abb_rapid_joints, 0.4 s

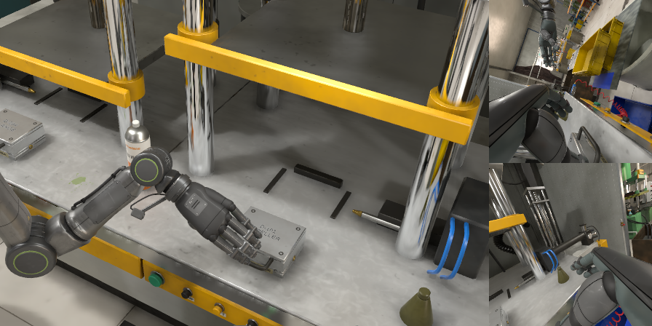R joints 15 19 116 37 -61 48, 656 -211 195, 32 75 -57, 94 -29 15, 114, tips 18 -13 147, 25 124 148, 5 125 149, -15 125 145, -33 123 122. L joints 11 -3 119 31 -79 -69, 599 108 107, 59 -1 -81, -29 93 -22, 85, tips 18 -5 148, 25 -107 149, 5 -107 149, -15 -107 145, -32 -106 130. Torso joints 945. Camera 367 -717 1008, 23 75 -62, 96 -27 3
T_ROB_R: MoveAbsJ [14.5,19.0,115.7,37.2,-60.9,48.5], vmax, fine, tool0;
T_ROB_R: g_MoveTo 114.2;
T_ROB_R: Set_thumb [17.7,-12.6,147.0];
T_ROB_R: Set_index [25.1,124.1,148.4];
T_ROB_R: Set_middle [4.7,124.6,149.1];
T_ROB_R: Set_ring [-14.9,125.1,144.7];
T_ROB_R: Set_little [-33.4,123.0,122.4];
T_ROB_L: MoveAbsJ [11.2,-2.6,118.6,31.0,-79.0,-69.0], vmax, fine, tool0;
T_ROB_L: g_MoveTo 84.6;
T_ROB_L: Set_thumb [17.9,-4.6,148.4];
T_ROB_L: Set_index [25.0,-107.0,148.8];
T_ROB_L: Set_middle [4.8,-106.9,149.1];
T_ROB_L: Set_ring [-14.8,-107.3,144.6];
T_ROB_L: Set_little [-32.0,-106.1,129.9];
Set_torso [945.2];

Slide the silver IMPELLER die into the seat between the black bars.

T_ROB_L: MoveAbsJ [8.2,-3.1,113.8,32.2,-73.1,-74.1], vmax, fine, tool0;
T_ROB_L: g_MoveTo 84.9;
T_ROB_L: Set_thumb [18.0,-4.3,148.4];
T_ROB_L: Set_middle [4.9,-107.0,149.1];
T_ROB_L: Set_ring [-14.8,-107.1,144.6];
T_ROB_L: Set_little [-32.8,-109.4,128.6];
